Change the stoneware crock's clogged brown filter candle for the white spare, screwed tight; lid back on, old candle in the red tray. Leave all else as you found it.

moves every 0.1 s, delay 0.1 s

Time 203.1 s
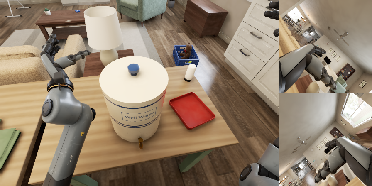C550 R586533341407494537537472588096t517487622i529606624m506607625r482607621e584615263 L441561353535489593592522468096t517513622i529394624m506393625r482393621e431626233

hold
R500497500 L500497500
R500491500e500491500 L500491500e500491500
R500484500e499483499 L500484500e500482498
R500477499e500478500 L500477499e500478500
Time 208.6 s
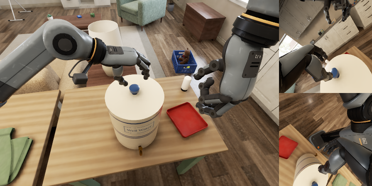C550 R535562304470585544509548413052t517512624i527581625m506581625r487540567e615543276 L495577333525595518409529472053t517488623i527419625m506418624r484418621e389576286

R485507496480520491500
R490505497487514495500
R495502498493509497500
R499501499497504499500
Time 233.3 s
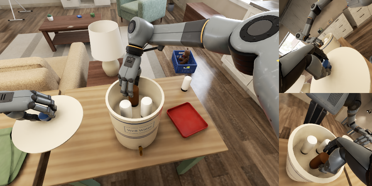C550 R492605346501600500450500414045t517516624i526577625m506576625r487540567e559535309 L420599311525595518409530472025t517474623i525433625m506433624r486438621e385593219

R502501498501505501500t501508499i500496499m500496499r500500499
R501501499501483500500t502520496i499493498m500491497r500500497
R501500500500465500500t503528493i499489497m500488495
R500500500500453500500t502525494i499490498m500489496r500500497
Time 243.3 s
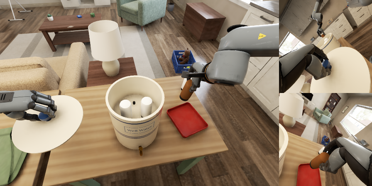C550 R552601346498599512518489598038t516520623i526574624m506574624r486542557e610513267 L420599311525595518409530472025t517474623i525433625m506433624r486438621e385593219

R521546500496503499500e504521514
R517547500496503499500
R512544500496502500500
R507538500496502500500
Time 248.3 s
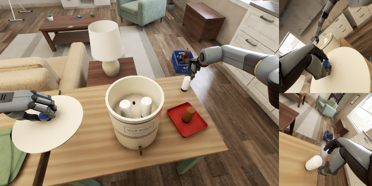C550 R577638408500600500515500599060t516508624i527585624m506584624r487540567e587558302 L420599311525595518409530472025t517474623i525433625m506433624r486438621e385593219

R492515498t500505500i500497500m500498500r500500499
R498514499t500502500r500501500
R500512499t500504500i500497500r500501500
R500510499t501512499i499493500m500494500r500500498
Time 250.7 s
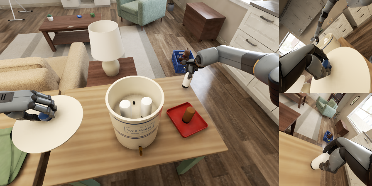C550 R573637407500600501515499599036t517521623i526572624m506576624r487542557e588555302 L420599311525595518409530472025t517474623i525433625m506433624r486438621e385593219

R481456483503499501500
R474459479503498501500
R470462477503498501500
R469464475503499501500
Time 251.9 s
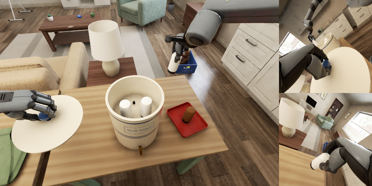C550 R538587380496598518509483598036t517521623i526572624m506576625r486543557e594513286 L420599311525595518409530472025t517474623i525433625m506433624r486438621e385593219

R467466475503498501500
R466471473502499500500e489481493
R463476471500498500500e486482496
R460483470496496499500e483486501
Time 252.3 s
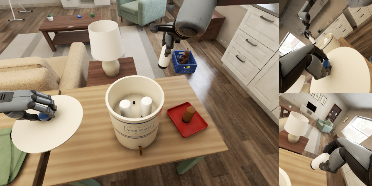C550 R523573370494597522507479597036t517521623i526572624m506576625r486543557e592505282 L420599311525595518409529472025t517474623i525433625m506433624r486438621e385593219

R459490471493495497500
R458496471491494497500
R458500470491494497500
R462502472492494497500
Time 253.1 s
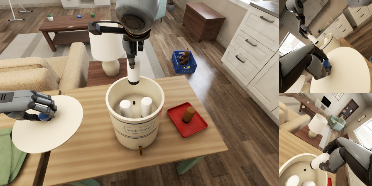C550 R491571346500600501493499600036t517521623i526572624m506576625r486543557e575500288 L420599311525595518409530472025t517474623i525433625m506433624r486438621e385593219

hold
R501499499
hold
R501500500
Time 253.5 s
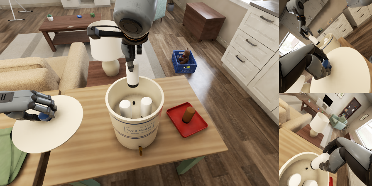C550 R491573346500600500492500600036t517521623i526572624m506576625r486543557e574501289 L420599311525595518409529472025t517474623i525433625m506433624r486438621e385593219

R501504500
R501510499e497500501
R501521499e495502503
R500531499
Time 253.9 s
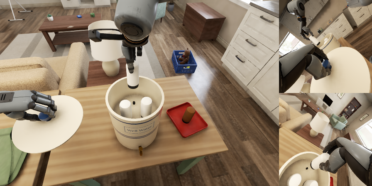C550 R491575346500600499492501600036t517521623i526572624m506576625r486543557e573501289 L420599311525595518409530472025t517474623i525433625m506433624r486438621e385593219

R500540498
R501541499
R501536499501499500500
R501527499
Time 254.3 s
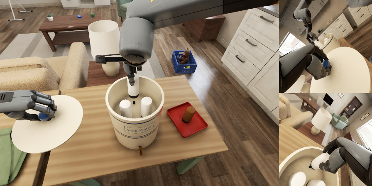C550 R491591346500600499492501600036t517521623i526572624m506576625r486543557e570505294 L420599311525595518409530472025t517474623i525433625m506433624r486438621e385593219

R501516499
R500510499
R500507499
R501507499
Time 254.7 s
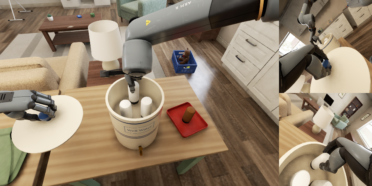C550 R491600346500600500491500600036t517521623i526572624m506576625r486543557e568508297 L420599311525595518409530472025t517474623i525433625m506433624r486438621e385593219

R501506499
R501506499e495500501
hold
hold
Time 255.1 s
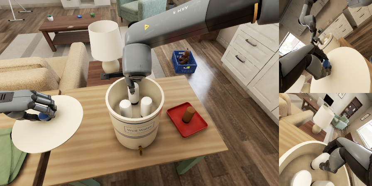C550 R490602346499600501491499600036t517521623i526572624m506576625r486543557e566509298 L420599311525595518409530472025t517474623i525433625m506433624r486438621e385593220

hold
hold
R502503499
R502500499
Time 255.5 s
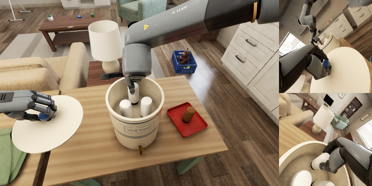C550 R490602346500600501491499600036t517521623i526572624m506576625r486543557e566508298 L420599311525595518409530472025t517474623i525433625m506433624r486438621e385593220

R501498499
R501496499
R501496498
R501496498
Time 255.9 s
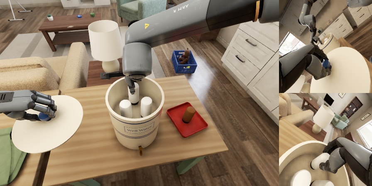C550 R491602345500600500491500600036t517521623i526572624m506576625r486543557e567508297 L420599311525595518409530472025t517474623i525433625m506433624r486438621e385593219

hold
R500498499
hold
hold
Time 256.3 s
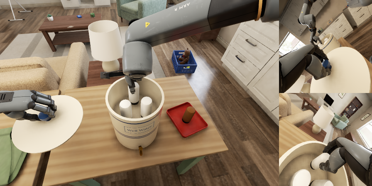C550 R491601345500600500491500600036t517521623i526572624m506576625r486543557e567508297 L420599311525595518409530472025t517474623i525433625m506433624r486438621e385593219

R501501499
R501503499
R500504499
R500503500
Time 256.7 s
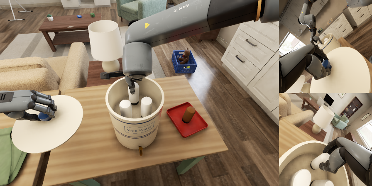C550 R491602345500600500491500600036t517521623i526572624m506576625r486543557e567508297 L420599311525595518409530472025t517474623i525433625m506433624r486438621e385593219

R501502500
R501502499
hold
Rm500484494
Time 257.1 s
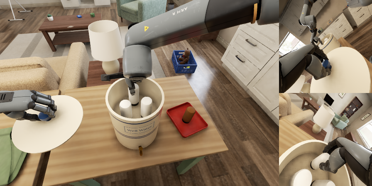C550 R491603345500600500491500600036t517521623i526572624m506576625r486543557e566509297 L420599311525595518409530472025t517474623i525433625m506433624r486438621e385593219

hold
hold
R500501499
R499503499500503500500
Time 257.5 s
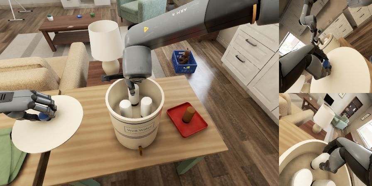C550 R491603345500600500491500600036t517521623i526572624m506576624r486543557e566509297 L420599311525595518409530472025t517474623i525433625m506433624r486438621e385593219

R500503500500518500500
R500501501500535500500
R500501501500547500500t502529492i499487497m500485495
R501500501500553500500e456509506
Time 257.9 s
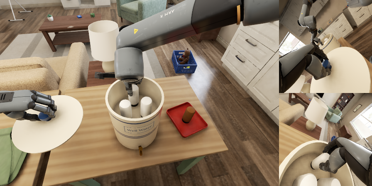C550 R490604346500600500518500598036t517521623i526572624m506575624r486543557e559509299 L420599311525595518409529472025t517474623i525433625m506433624r486438621e385593220

R501500501500554500500
R501500500500554500500
R502500499500555500500
R502500499500554500500
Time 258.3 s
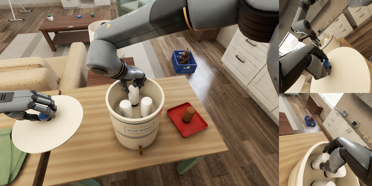C550 R491604346499600500584500554036t516521623i526572624m506576624r486543557e543516302 L420599311525595518409529472025t517474623i525433625m506433624r486438621e385593219

R502500499500554500500
R501500498500554500500
R501500497500555500500
R501500497500554501500
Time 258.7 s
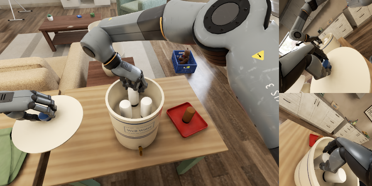C550 R492605347500600500597500474036t516522623i526572624m506576624r486543557e534529305 L420599311525595518409529472025t517474623i525433625m506433624r486438621e385593219

R501500497500554501500
R501500497500554501500
R500500497500554501500e525510507
R500500497500555501500
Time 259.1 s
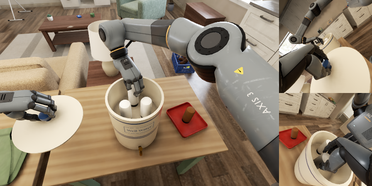C550 R493605346501600500547500412036t517521623i526572624m506576624r486543557e537541308 L420599311525595518409529472025t517474623i525433625m506433624r486438621e385593219

R500501497501555501500
R500501497501554501500
R499501498500551501500
R499501498500542501500
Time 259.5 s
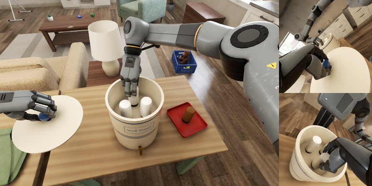C550 R493605346501600501466501406036t517521624i526572624m506576624r486543557e556540310 L420599311525595518409530472025t517474623i525433625m506433624r486438621e385593219

R499500499500525501500
R499500500500509501500
hold
hold
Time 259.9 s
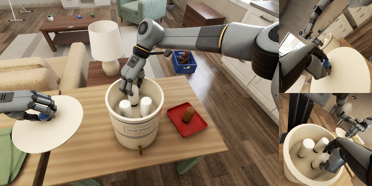C550 R493604345500600500432500427036t517521624i526572624m506576624r486543557e568538309 L420599311525595518409530472025t517474623i525433625m506433624r486438621e385593220

R498500500t502522495i499490498m500488497
R497499501t501507499i500497500m500496500
R497498501t500499500i500501500m500501500
R497498501500497500500i500501500m500502500
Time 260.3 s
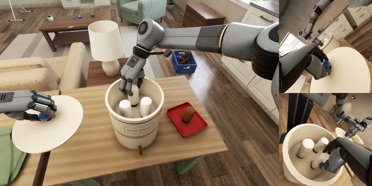C550 R493604345500600500432500427038t518520624i526573625m506576624r486543557e568538309 L420599311525595518409529472025t517474623i525433625m506433624r486438621e384593220

R497498501500483500500t499499500i500502500m500502500
R498498501500466500500t499499500i500502500m500503500
R498499500500454500500t498495499i500505500m500505500r500499501
R499500500501447500500i500505500m500503500r500499505
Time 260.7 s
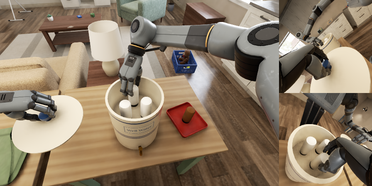C550 R492604345499600500460499408044t518517624i526575625m506579624r486543557e561540310 L420599311525595518409529472025t517474623i525433625m506433624r486438621e385593219

R500499499501445499500t499496499i500503500m500501500r500497507
R501498499500444499500t500499500m500498500r500498507
R501498499500444499500t500501500r500499505e465487492
R501499499500445499500m500499500
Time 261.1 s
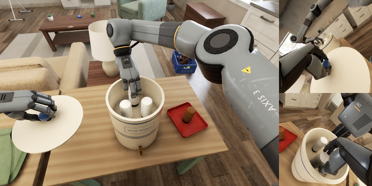C550 R492604346499600500539500408051t517512623i526579625m506580624r487540564e541541309 L420599311525595518409529472025t517474623i525433625m506433624r486438621e385593219

R501499499500444499500r500500502
R501499500500444499500
R501499500500446499500
R501499499500446499500
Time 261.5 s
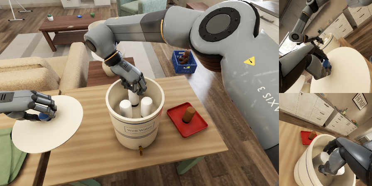C550 R492604346500600500595500468049t517513623i526579625m506579624r487540567e535531306 L420599311525595518409530472025t517474623i525433625m506433624r486438621e385593219

R501499500500446500500
R501499500500445500500e520468491
R501499499500445500500
R501500499500446500500
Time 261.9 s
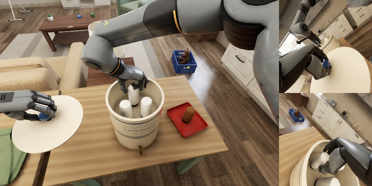C550 R492604346500600500587500550049t517514623i526579625m506579624r487540567e541518303 L420599311525595518409530472025t517474623i525433625m506433624r486438621e385593219

R501501499500446500500
R501501499500447500500t500503500i500497500m500498500
R501501499499453500500t500505500i500495500m500496500e538493494
R501501500499461500500m500496500
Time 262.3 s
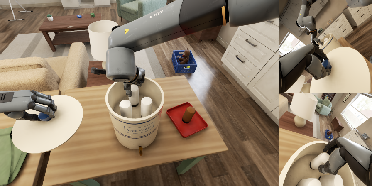C550 R491605345500600500524500597047t517515623i526578625m506578624r487540567e557510300 L420599311525595518409530472025t517474623i525433625m506433624r486438621e385593219

R500502500500477500500t500504500i500495500m500496500
R499502500500495500500t500499500m500496500
R498502500500516501500t501511499i500495499m500496499r500500499
R499501500500534501500t502523495i499490498m500491497r500500497
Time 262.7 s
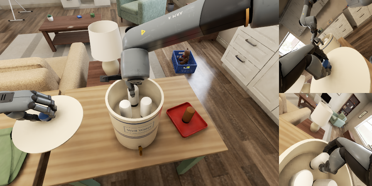C550 R491605346500600500500500600041t517516623i526573625m506574624r487540567e565510299 L420599311525595518409529472025t517474623i525433625m506433624r486438621e385593219

R500500500500546500500t503532492i499487497m500487496
R500500500500553500500t503529492m500488496r500500497e457510506
R500500500500555500500i499487497m500486496r500500497
R501500500500556500500t504525494i499488498m500487497r500500497
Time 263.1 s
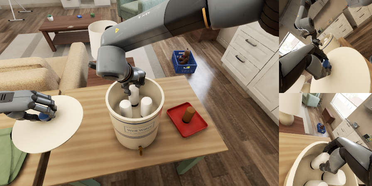C550 R491605346500600500564500577037t515520623i526572624m506574624r487540563e551512301 L420599311525595518409529472025t517474623i525433625m506433624r486438621e385593219

R501499499500556500500t504522495i499489498m500488497r500500497
R501499499500556500500t504520496i499490498m500490497r500500497
R501500499500556500500t503517497i499491499m500491498
R500500498500555500500t503515497i499492498m500492498r500501498
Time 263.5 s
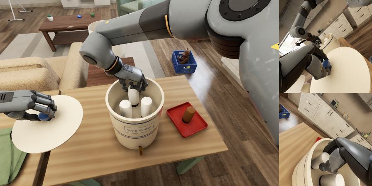C550 R492605346500600500600500504038t516519623i526573625m506574624r487540559e538523304 L420599311525595518409529472025t517474623i525433625m506433624r486438621e385593219

R500499498500555500500t502514498i499493499r500501498
R500499498500555501500t501513498
R500500498501555501500r500501499
R501500498500554500500e515517506
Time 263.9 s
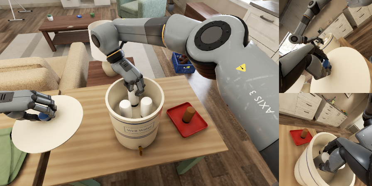C550 R492605346500600500570500429038t517519624i526574625m506575624r487541557e535537307 L420599311525595518409529472025t517474623i525433625m506433624r486438621e385593219

R501500498500555500500r500502499
R500500498500555500500
R501500498500554501500
R501500498501553501500
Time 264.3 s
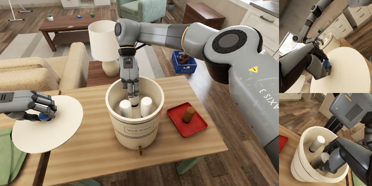C550 R492605346500600500494500400038t517519624i526573625m506574624r486543556e546542310 L420599311525595518409530472025t517474623i525433625m506433624r486438621e385593219

R500500498500549500500
R500500499500540500500
R500500499500523500500e523493495
R500500499500508501500
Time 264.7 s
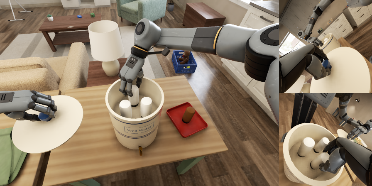C550 R492605345500600500434500425038t517518624i526573625m506574624r486543556e566540309 L420599311525595518409530472025t517474623i525433625m506433624r486438621e385593219

hold
hold
R500498500t501511498i500496499m500495499
R500497500t500504500i500499500m500498500
R499497501t500499500i500501500m500501500
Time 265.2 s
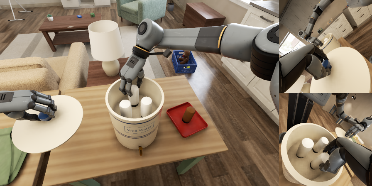C550 R492605345500600500432499427039t517518624i526573625m506574625r486543556e568539309 L420599311525595518409530472025t517474623i525433625m506433624r486438621e385593219

R499496501500497500500t500499500i500501500
R499496500500483500500t500498500i500501500m500502500
R499499500501467500500t500498500i500502500m500502500
R500500500501455499500t500496500i500505500m500504500r500499502
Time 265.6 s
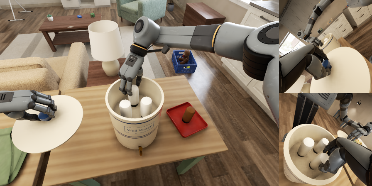C550 R492604346499600500446499416043t517516624i526575625m506576625r486543556e564539309 L420599311525595518409529472025t517474623i525433625m506433624r486438621e385593220

R500500499500448499500t500497500r500499505
R499499499500446499500t500499500r500499505
R500499499500445499500r500499505
R501499499500445499500r500499505
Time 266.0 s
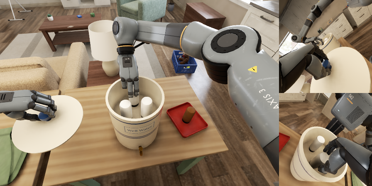C550 R492604346499600500520500402050t517513624i527580625m506579625r487542561e545542310 L420599311525595518409529472025t517474623i525433625m506433624r486438621e385593219

R501500499500445499500r500499504
R501500499500445499500r500499503e487474492
R501500499501445499500
R501499499501445500500r500500501
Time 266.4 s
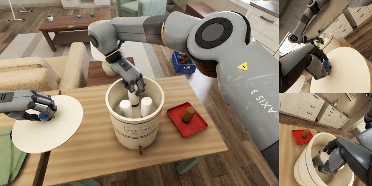C550 R492604346500600500586500449050t517514624i527580625m506579625r487540566e535535307 L420599311525595518409530472025t517474623i525433625m506433624r486438621e385593219

R501499500500445500500r500500501
R502499500500446500500
R501499500500446500500e520469491
R500499500500446500500
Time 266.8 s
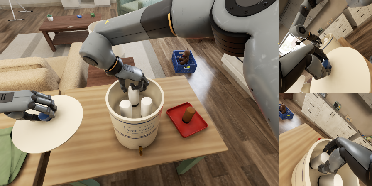C550 R492604346499600500595501530050t517514624i527580625m506579625r487540567e539522304 L420599311525595518409530472025t517474623i525433625m506433624r486438621e385593219

R501500499500446499500
R501501499500446499500
R501501499499447500500t500503500i500497500m500497500
R501501499499452500500t500505500i500495500m500495500
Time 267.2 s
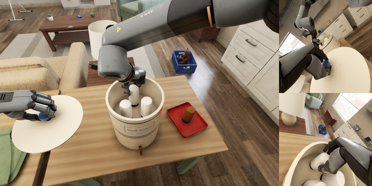C550 R492604346500600500542500591049t517514624i527580625m506579625r487540567e552511301 L420599311525595518409530472025t517474623i525433625m506433624r486438621e385593220

R501502499500461500500i499494500m500495500e533498495
R500502499500478501500t500500499i499494500m500495500
R499501499500496501500t500507499i500497499m500498499r500500499
R499501500499516500500t501519496i499493498m500493497r500500497
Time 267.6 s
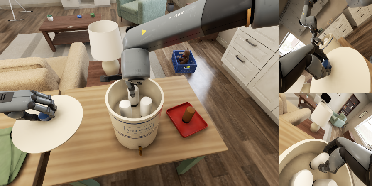C550 R491605346500600500496499600041t517516624i526574625m506574625r487540567e565510299 L420599311525595518409530472025t517474623i525433625m506433624r486438621e385593220

R499501500499533500500t502529493i499488497m500489496
R499500500500546500500r500500497
R500499501501553500500t504527493i499487497m500487496r500500497
R500499501501555500500t504525494m500487497r500500497e459514506
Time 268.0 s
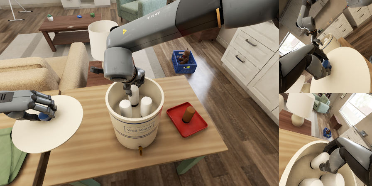C550 R491605346500600500547500588038t516519623i526573624m506574624r487540563e555511301 L420599311525595518409530472025t517474623i525433625m506433624r486438621e385593220

R500499500500555500500t504523495i499489498m500488497r500500497
R500499500500556500500t504521495i499490498m500489497r500500497
R500499500500556500500t504519496m500490497
R501499499501556500500t503517497i499491499m500491498r500501497
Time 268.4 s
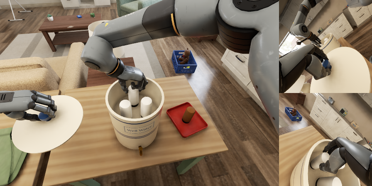C550 R492605346500600500597500525038t516520623i526573624m506574624r487540559e540520304 L420599311525595518409529472025t517474623i525433625m506433624r486438621e385593219

R501499499501555500500t503516497
R500499499500555500500i499492498
R500499499500555501500t502515497i499492498r500501499
R501499499500555501500t502513498m500492498
